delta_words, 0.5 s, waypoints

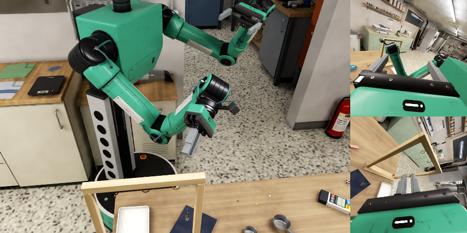R 34 512 510, -39 47 -79, -43 -86 -29, 12. L 213 306 936, -64 8 -76, -76 -22 61, 110. Camera 905, 0 61 79, 100 0 0

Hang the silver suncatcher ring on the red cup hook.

R left 38 up 28 near 42 tipnear 12 cw 18 tipright 24 close 2 L near 1 tipaway 0
